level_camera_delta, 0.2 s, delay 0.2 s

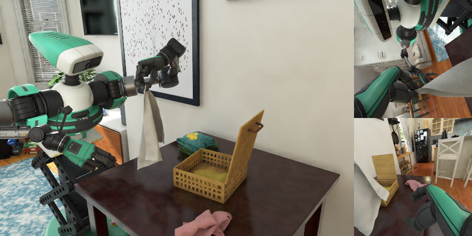R -251 424 840, 52 71 48, 75 -10 -66, 46, tips 15 16 125, 24 77 126, 6 77 126, -10 40 66, -22 39 59. L -127 216 1001, -9 61 -78, 99 0 -12, 0, tips 13 -39 125, 25 -48 125, 7 -47 125, -10 -43 56, -22 -42 51. Camera 1352, -1 32 95, 100 3 0

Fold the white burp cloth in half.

R506503510500509490501t500500499i501500500m500500500r500500500l500500500 L500500500t504479492i496508497m498508496r500500500l500500500
